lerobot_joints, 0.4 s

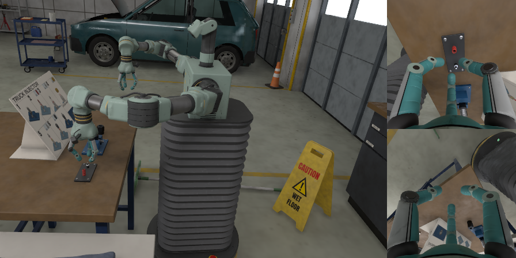R joints 105 70 -93 115 -122 121 75, 405 -374 151, 0 0 -100, -34 94 0, 43, tips 0 -30 146, 26 14 146, -26 15 146. L joints 101 50 -104 97 -115 101 33, 513 300 84, -1 0 -100, 95 32 -1, 34, tips 0 25 147, 22 -13 147, -22 -13 147. Torso joints 343. Base. Camera 288 1360 711, -15 -89 -42, -99 13 8
{"right_j1.pos": 105.0, "right_j2.pos": 70.1, "right_j3.pos": -92.7, "right_j4.pos": 115.4, "right_j5.pos": -122.4, "right_j6.pos": 121.3, "right_j7.pos": 74.5, "right_grip.pos": 30, "right_thumb_x.pos": 0.0, "right_thumb_y.pos": -29.9, "right_thumb_z.pos": 146.4, "right_index_x.pos": 25.6, "right_index_y.pos": 14.5, "right_index_z.pos": 146.5, "right_middle_x.pos": -25.6, "right_middle_y.pos": 14.5, "right_middle_z.pos": 146.5, "left_j1.pos": 101.2, "left_j2.pos": 49.8, "left_j3.pos": -104.1, "left_j4.pos": 96.7, "left_j5.pos": -114.6, "left_j6.pos": 100.9, "left_j7.pos": 33.3, "left_grip.pos": 24, "left_thumb_x.pos": 0.0, "left_thumb_y.pos": 24.8, "left_thumb_z.pos": 146.7, "left_index_x.pos": 21.6, "left_index_y.pos": -12.5, "left_index_z.pos": 146.9, "left_middle_x.pos": -21.6, "left_middle_y.pos": -12.5, "left_middle_z.pos": 146.9, "t1.pos": 342.8, "forward.pos": 0.0, "left.pos": 0.0, "turn_left.pos": 0.0}

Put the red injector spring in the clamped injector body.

{"right_j1.pos": 105.0, "right_j2.pos": 70.1, "right_j3.pos": -92.7, "right_j4.pos": 115.5, "right_j5.pos": -122.3, "right_j6.pos": 121.3, "right_j7.pos": 74.5, "right_grip.pos": 31, "right_thumb_x.pos": 0.0, "right_thumb_y.pos": -30.4, "right_thumb_z.pos": 146.3, "right_index_x.pos": 26.0, "right_index_y.pos": 14.6, "right_index_z.pos": 146.6, "right_middle_x.pos": -26.0, "right_middle_y.pos": 14.6, "right_middle_z.pos": 146.6, "left_j1.pos": 97.4, "left_j2.pos": 49.8, "left_j3.pos": -103.4, "left_j4.pos": 94.2, "left_j5.pos": -115.9, "left_j6.pos": 98.1, "left_j7.pos": 39.5, "left_grip.pos": 24, "left_thumb_x.pos": 0.0, "left_thumb_y.pos": 24.7, "left_thumb_z.pos": 146.7, "left_index_x.pos": 21.9, "left_index_y.pos": -12.8, "left_index_z.pos": 147.0, "left_middle_x.pos": -21.9, "left_middle_y.pos": -12.8, "left_middle_z.pos": 147.1, "t1.pos": 342.8, "forward.pos": 0.0, "left.pos": 0.0, "turn_left.pos": 0.0}
